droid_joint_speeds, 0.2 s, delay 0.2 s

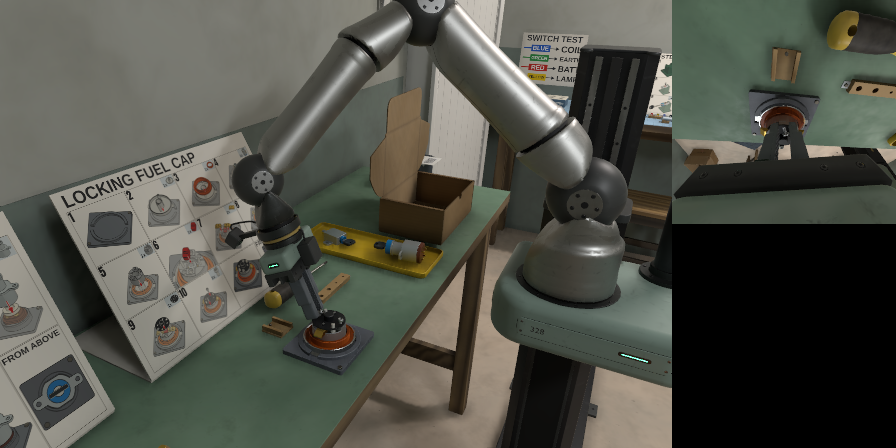R joints 85 42 38 105 -17 62 -142, 304 -345 862, -8 37 -93, -98 -22 0, 13. Torso joints 487. Base. Camera 915 37 1327, -80 -44 -40, -49 87 1

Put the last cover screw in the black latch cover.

[0.07, -0.19, -0.11, 0.05, 0.21, -0.17, 0.44, 0.88, 0.000, 0.000, 0.000, 0.00]
